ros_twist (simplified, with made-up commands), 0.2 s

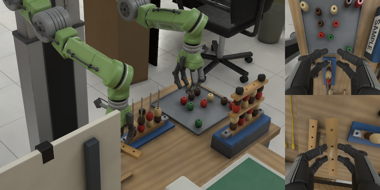R 533 -171 95, 1 -1 -100, -23 97 -1, 22, tips 18 -19 146, 18 19 146, -18 19 146, -18 -19 146. L 486 192 136, 0 -1 -100, 100 1 0, 22, tips 19 19 146, 18 -19 147, -18 -19 146, -18 19 146. Base. Camera 1361 -853 1019, -60 57 -57, 67 74 3

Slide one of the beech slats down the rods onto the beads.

right_twist: {linear: {x: -0.031, y: 0.058, z: 0.121}, angular: {x: -0.02, y: 0.00, z: 0.73}}
right_gripper: {position: 0.007}
right_thumb: {thumb_x: 0.000, thumb_y: 0.000, thumb_z: 0.000}
right_index: {index_x: 0.000, index_y: 0.000, index_z: 0.000}
right_middle: {middle_x: 0.000, middle_y: 0.000, middle_z: 0.000}
right_ring: {ring_x: 0.000, ring_y: -0.005, ring_z: 0.000}
left_twist: {linear: {x: 0.022, y: 0.209, z: -0.120}, angular: {x: 0.00, y: 0.00, z: 0.00}}
left_gripper: {position: 0.022}
left_thumb: {thumb_x: 0.000, thumb_y: 0.000, thumb_z: 0.000}
left_index: {index_x: 0.000, index_y: 0.000, index_z: 0.000}
left_middle: {middle_x: 0.000, middle_y: 0.000, middle_z: 0.000}
left_ring: {ring_x: 0.000, ring_y: 0.000, ring_z: 0.000}
cmd_vel: {linear: {x: 0.000, y: 0.000}, angular: {z: 0.00}}
